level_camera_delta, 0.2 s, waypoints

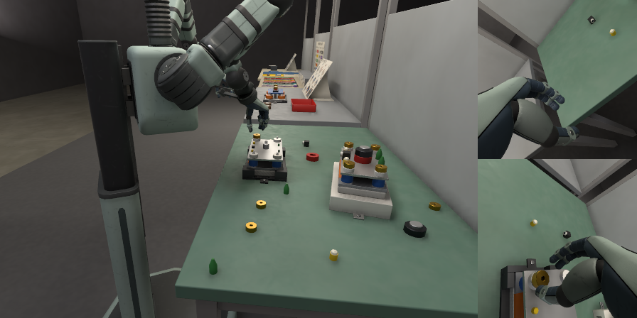R 63 285 1017, 0 100 -1, 78 0 63, 36, tips 12 15 104, 20 63 105, 5 64 105, -8 34 55. L -64 232 1373, 1 100 0, -100 1 -3, 37, tips 12 -15 105, 20 -64 105, 5 -64 105, -8 -34 55. Base. Camera 1248, 0 37 93, 100 -1 0

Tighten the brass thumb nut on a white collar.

R500500498500499500500t500501500i500500500m500500500r500500500 L500500500500500501501t500500500i501500501m500500500r500500499 B500500500
